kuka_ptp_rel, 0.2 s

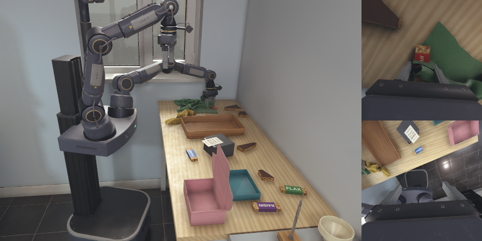R joints -33 20 -4 54 -18 115 22, 421 -144 472, 0 0 -100, 0 -100 0, 110. L joints 41 63 26 36 -36 73 -66, 585 542 17, 8 -7 -99, -67 -74 0, 54. Torso joints 532. Base. Camera 668 -1273 736, -15 89 -42, 98 17 3

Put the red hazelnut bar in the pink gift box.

L: PTP_REL {A1 -0.11, A2 0.18, A3 -0.01, A4 -0.41, A5 0.01, A6 0.26, A7 -0.10}
